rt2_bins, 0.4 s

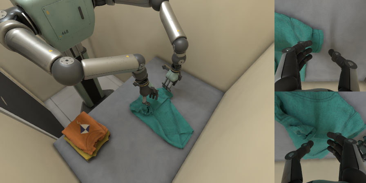R 592 82 80, 33 8 -94, -11 99 5, 38, tips 0 -28 145, 23 27 147, 0 27 147, -23 27 146. L 627 266 66, 3 -5 -100, 24 97 -4, 46, tips 0 33 145, 23 -30 146, 0 -31 147, -23 -30 147. Base. Camera 805 -291 785, -37 43 -82, 77 64 -2

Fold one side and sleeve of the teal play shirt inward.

0 126 91 141 130 149 120 174 128 128 128 128 128 128 128 128 128 128 128 128 128 128 128 128 128 128 162 128 128 128 128 128 128 128 128 128 128 128 128 128 128 128
